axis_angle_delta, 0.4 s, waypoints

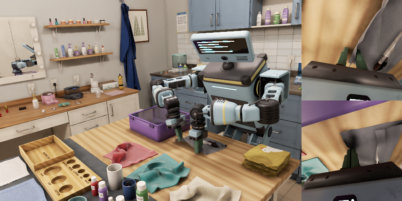R 516 -48 38, 0 30 -96, -100 2 1, 2. L 524 89 19, 1 0 -100, -99 -16 -1, 24. Base. Camera 1397 817 619, -60 -75 -27, -77 64 -7

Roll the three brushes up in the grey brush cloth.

right position: 0.0 0.0 -0.1; gripper: 0.1
left position: -0.2 1.3 -0.2; rotation: 0.00 -0.01 -1.00 1.4
base: 0.0 0.0 0.0
